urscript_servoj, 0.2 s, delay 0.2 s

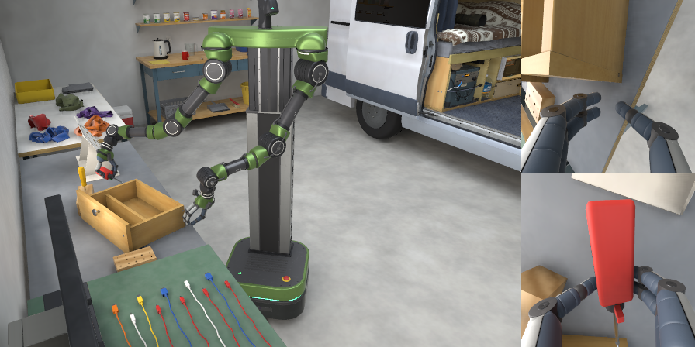R joints 88 34 52 42 -66 109, 176 -847 74, 6 -5 -100, -88 46 -8, 34, tips 0 -20 140, 12 31 148, -12 31 148. L joints -46 29 55 12 -86 3, 490 -264 39, 34 -52 -78, -68 44 -59, 20, tips 0 19 146, 12 -18 147, -12 -18 147. Torso joints 660. Base. Camera 2001 369 1045, -88 -18 -43, -20 98 -1
servoj([1.5396, 0.5929, 0.9141, 0.7244, -1.1596, 1.8959]) # right
rq_move(186) # right
set_thumb([0.000, -0.020, 0.140]) # right
set_index([0.012, 0.031, 0.148]) # right
set_middle([-0.012, 0.031, 0.148]) # right
servoj([-0.8047, 0.5043, 0.9533, 0.2156, -1.4950, 0.0553]) # left
rq_move(215) # left
set_thumb([0.000, 0.019, 0.146]) # left
set_index([0.012, -0.018, 0.147]) # left
set_middle([-0.012, -0.018, 0.147]) # left
set_torso([0.660])
set_base([0.000, 0.000, 0.0000])

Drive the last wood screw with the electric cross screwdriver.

servoj([1.5421, 0.4656, 1.0352, 0.6732, -1.1826, 2.0209]) # right
rq_move(216) # right
set_thumb([0.000, 0.018, 0.114]) # right
set_index([0.012, -0.009, 0.132]) # right
set_middle([-0.012, -0.009, 0.132]) # right
servoj([-0.8056, 0.5055, 0.9505, 0.2156, -1.4934, 0.0559]) # left
rq_move(214) # left
set_base([0.000, 0.000, -0.0004])
